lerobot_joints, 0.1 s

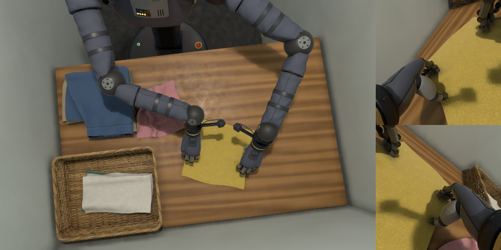R joints 70 -13 -87 60 32 -79 81, 588 165 18, 3 0 -100, 100 -5 3, 66, tips 15 8 125, 21 88 126, 4 90 125, -12 90 122, -28 92 108. L joints 72 60 -86 80 82 -38 2, 628 366 18, 3 -1 -100, -95 32 -3, 66, tips 15 -8 125, 21 -87 126, 4 -91 125, -13 -89 122, -28 -92 108. Torso joints 640. Base. Camera 604 134 1169, -10 0 -100, -2 100 0
{"right_j1.pos": 70.4, "right_j2.pos": -12.6, "right_j3.pos": -87.2, "right_j4.pos": 60.2, "right_j5.pos": 31.8, "right_j6.pos": -78.7, "right_j7.pos": 81.0, "right_grip.pos": 68, "right_thumb_x.pos": 15.0, "right_thumb_y.pos": 8.4, "right_thumb_z.pos": 125.0, "right_index_x.pos": 20.7, "right_index_y.pos": 87.6, "right_index_z.pos": 126.3, "right_middle_x.pos": 3.8, "right_middle_y.pos": 90.1, "right_middle_z.pos": 125.2, "right_ring_x.pos": -12.1, "right_ring_y.pos": 90.1, "right_ring_z.pos": 121.7, "right_little_x.pos": -27.5, "right_little_y.pos": 91.7, "right_little_z.pos": 108.3, "left_j1.pos": 71.5, "left_j2.pos": 60.4, "left_j3.pos": -86.2, "left_j4.pos": 80.3, "left_j5.pos": 81.6, "left_j6.pos": -37.8, "left_j7.pos": 2.3, "left_grip.pos": 69, "left_thumb_x.pos": 14.7, "left_thumb_y.pos": -7.9, "left_thumb_z.pos": 125.0, "left_index_x.pos": 21.0, "left_index_y.pos": -87.4, "left_index_z.pos": 126.2, "left_middle_x.pos": 3.9, "left_middle_y.pos": -91.0, "left_middle_z.pos": 125.0, "left_ring_x.pos": -12.7, "left_ring_y.pos": -89.2, "left_ring_z.pos": 121.8, "left_little_x.pos": -27.7, "left_little_y.pos": -91.7, "left_little_z.pos": 108.3, "t1.pos": 640.0, "forward.pos": 0.0, "left.pos": 0.0, "turn_left.pos": 0.0}

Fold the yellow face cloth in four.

{"right_j1.pos": 70.3, "right_j2.pos": -12.6, "right_j3.pos": -87.4, "right_j4.pos": 60.1, "right_j5.pos": 31.6, "right_j6.pos": -78.5, "right_j7.pos": 81.1, "right_grip.pos": 7, "right_thumb_x.pos": 18.0, "right_thumb_y.pos": 53.4, "right_thumb_z.pos": 113.0, "right_index_x.pos": 20.7, "right_index_y.pos": 63.6, "right_index_z.pos": 123.3, "right_middle_x.pos": 3.8, "right_middle_y.pos": 76.1, "right_middle_z.pos": 123.2, "right_ring_x.pos": -12.1, "right_ring_y.pos": 85.1, "right_ring_z.pos": 121.7, "right_little_x.pos": -27.6, "right_little_y.pos": 86.7, "right_little_z.pos": 109.3, "left_j1.pos": 71.2, "left_j2.pos": 60.4, "left_j3.pos": -86.3, "left_j4.pos": 80.2, "left_j5.pos": 81.6, "left_j6.pos": -37.2, "left_j7.pos": 2.2, "left_grip.pos": 8, "left_thumb_x.pos": 18.7, "left_thumb_y.pos": -52.9, "left_thumb_z.pos": 114.0, "left_index_x.pos": 20.0, "left_index_y.pos": -63.4, "left_index_z.pos": 123.2, "left_middle_x.pos": 3.9, "left_middle_y.pos": -75.9, "left_middle_z.pos": 124.0, "left_ring_x.pos": -12.7, "left_ring_y.pos": -84.2, "left_ring_z.pos": 121.8, "left_little_x.pos": -27.7, "left_little_y.pos": -86.7, "left_little_z.pos": 109.4, "t1.pos": 639.7, "forward.pos": 0.1, "left.pos": 0.0, "turn_left.pos": 0.0}
